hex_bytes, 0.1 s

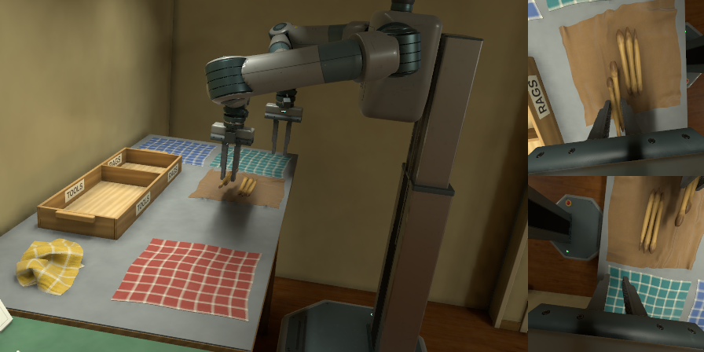R 108 506 1698, 0 100 0, -99 0 14, 29. L -60 543 1483, -2 100 0, 99 2 -17, 22. Base. Camera 604, 3 34 94, 99 -10 0

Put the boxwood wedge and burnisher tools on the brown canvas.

7FB800801800800800C5F8B2870807800800800D80800800800
